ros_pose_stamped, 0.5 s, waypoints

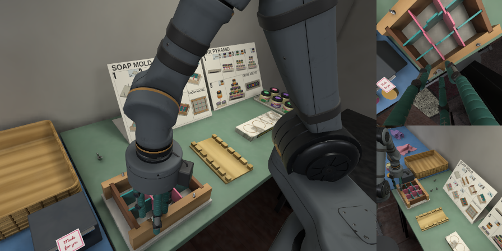R 383 75 87, 0 1 -100, -4 -100 -1, 44. Base. Camera 163 255 539, 52 -64 -57, -74 -67 8
pose: {position: {x: 0.3829, y: 0.0749, z: 0.0874}, orientation: {x: -1.000, y: 0.020, z: -0.002, w: 0.003}}
gripper: {position: 0.0444}
base: {forward: 0.0000, left: 0.0000, turn_left: 0.000}

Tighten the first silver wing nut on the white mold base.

pose: {position: {x: 0.3827, y: 0.0747, z: 0.0872}, orientation: {x: -0.999, y: -0.035, z: -0.001, w: 0.003}}
gripper: {position: 0.0004}
base: {forward: 0.0001, left: 0.0004, turn_left: 0.000}
